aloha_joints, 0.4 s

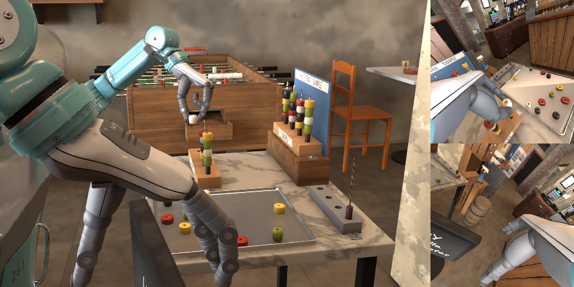R joints 161 79 -88 116 100 -104 39, 431 -369 231, 0 0 -100, 100 0 0, 96, tips 15 -12 123, 21 106 124, 4 106 125. L joints 117 78 -61 102 113 -85 19, 499 337 182, -12 -36 -92, -95 32 0, 7, tips 15 -30 124, 16 -59 125, 7 -45 63. Torso joints 118. Base. Camera 457 -692 447, 9 95 -31, 100 -9 -1
[2.041, 1.370, -1.061, 1.777, 1.975, -1.482, 0.338, 0.07, 0.015, -0.030, 0.124, 0.016, -0.059, 0.125, 0.007, -0.045, 0.063, 2.811, 1.376, -1.535, 2.029, 1.752, -1.812, 0.676, 1.00, 0.015, -0.012, 0.123, 0.021, 0.106, 0.124, 0.004, 0.106, 0.125, 0.118, 0.000, 0.000, 0.000]

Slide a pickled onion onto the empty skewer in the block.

[2.074, 1.381, -1.015, 1.516, 1.829, -1.603, 0.295, 0.00, 0.017, -0.043, 0.119, 0.018, -0.046, 0.120, 0.007, -0.045, 0.063, 2.811, 1.376, -1.535, 2.029, 1.752, -1.813, 0.676, 1.00, 0.015, -0.012, 0.123, 0.021, 0.106, 0.124, 0.004, 0.106, 0.125, 0.118, 0.000, 0.000, 0.000]
